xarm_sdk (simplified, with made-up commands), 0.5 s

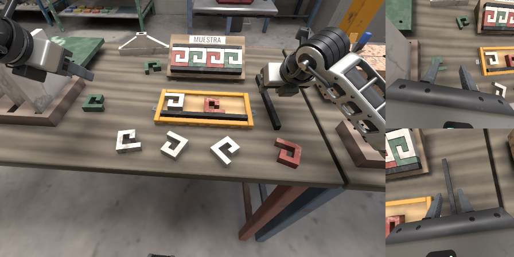R 561 -183 48, 57 5 -82, 8 -100 -1, 37. L 471 297 134, 60 -16 -79, -26 -97 0, 48. Base. Camera 117 6 379, 64 5 -76, 7 -100 0
right.set_servo_cartesian([560.8, -183.3, 47.9, -179.6, -34.9, 4.1])
right.set_gripper_position(287)
left.set_servo_cartesian([470.9, 296.6, 134.3, 179.8, -38.3, -15.0])
left.set_gripper_position(369)
base.move(0.0, 0.0, 0.0)

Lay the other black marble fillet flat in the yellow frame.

right.set_servo_cartesian([559.6, -183.6, 27.9, -179.8, -35.0, 4.4])
left.set_servo_cartesian([470.9, 296.7, 134.2, 179.8, -38.3, -14.9])
